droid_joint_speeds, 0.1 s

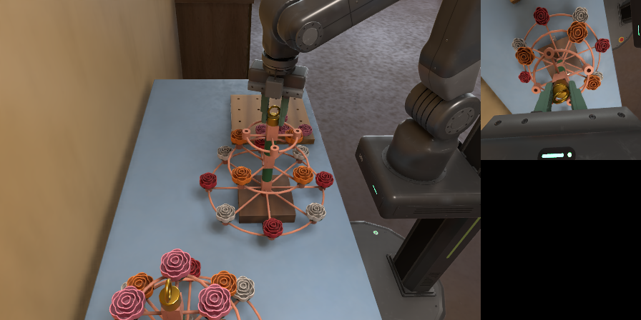R joints -16 19 95 0 66 124, 465 50 284, 0 0 -100, -95 30 0, 27. Torso joints 466. Base. Camera 571 662 727, -4 -73 -68, -100 4 2

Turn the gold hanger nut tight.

[0.01, 0.00, 0.01, 0.00, 0.00, 1.93, 0.84, 0.000, 0.000, 0.000, 0.00]
